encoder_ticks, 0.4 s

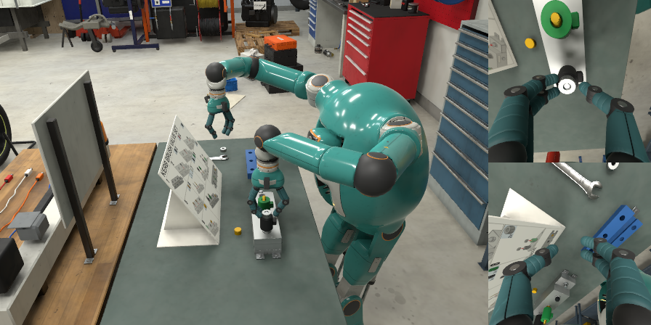R joints 81 80 -52 110 -78 100 28, 419 -297 177, 0 1 -100, -93 -37 0, 34, tips 0 -26 145, 12 25 147, -12 25 147. L joints 97 67 -74 115 -79 87 -139, 413 180 133, 1 0 -100, -89 45 -1, 30, tips 0 23 145, 12 -24 147, -12 -23 146. Torso joints 478. Base. Camera 755 1065 830, -26 -83 -49, -95 32 -4
2968,2959,1461,3297,1156,3190,2372,34,0,-26,145,12,25,147,-12,25,147,3150,2816,1202,3353,1144,3042,467,30,0,23,145,12,-24,147,-12,-23,146,478,0,0,2048

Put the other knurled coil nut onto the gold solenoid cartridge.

2944,2983,1463,3307,1152,3172,2352,33,0,-26,146,12,25,147,-12,24,147,3163,2820,1211,3349,1159,3055,466,31,0,24,145,12,-24,147,-12,-25,146,478,0,0,2048
